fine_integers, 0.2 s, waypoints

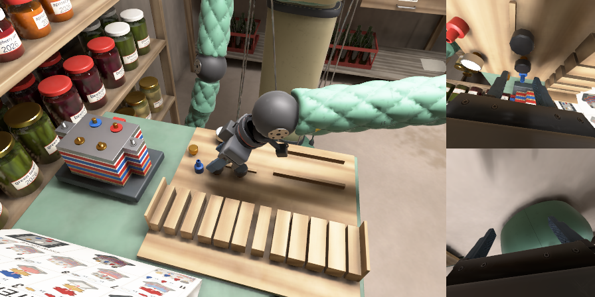R 267 -297 199, -36 34 -87, -87 -46 18, 110. L 702 -26 909, 1 -58 -82, 100 2 0, 52. Base. Camera 1115 158 1441, -62 -25 -74, -37 93 -1
26710,-29667,19856,-24847,15820,7621,11000,70176,-2642,90892,18497,18857,-5851,5166,0,0,0

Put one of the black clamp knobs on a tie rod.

26699,-29674,19859,-24896,15937,7613,11000,70208,-2665,90592,18558,19453,-5381,5166,2,-1,-3
